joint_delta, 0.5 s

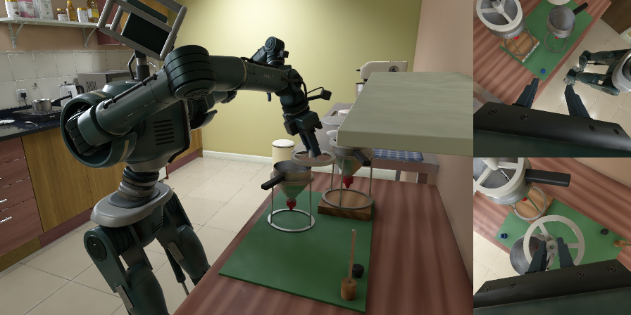R joints 117 3 -107 82 105 -58 33, 501 110 263, 30 29 -91, 69 -72 0, 21. L joints 104 98 -66 108 124 -107 -40, 303 415 362, 21 -43 -88, -90 -44 0, 52. Torso joints 406. Base. Camera 669 -773 533, -40 86 -31, 91 41 -3

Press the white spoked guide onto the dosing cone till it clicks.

R527471533576493510548490 L500501500501500501500500 T501 B500500500
